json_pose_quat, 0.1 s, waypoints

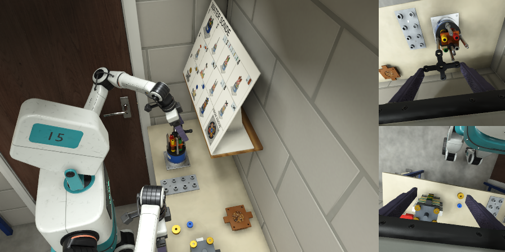R 295 -195 262, 0 0 -100, 0 100 0, 128. L 493 273 255, 35 -2 -94, 5 100 0, 96. Base. Camera 280 -642 1254, 18 67 -72, 97 -25 1
{"right": {"position": [0.295, -0.195, 0.262], "rotation": [0.000, 0.000, -1.000, -0.001], "gripper": 0.128}, "left": {"position": [0.493, 0.273, 0.255], "rotation": [0.176, 0.022, 0.984, -0.005], "gripper": 0.096}, "base": [0.000, 0.000, 0.000]}

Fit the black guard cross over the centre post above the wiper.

{"right": {"position": [0.295, -0.195, 0.263], "rotation": [0.000, 0.000, -1.000, 0.000]}, "left": {"position": [0.475, 0.302, 0.263], "rotation": [0.176, 0.019, 0.984, -0.003], "gripper": 0.086}}
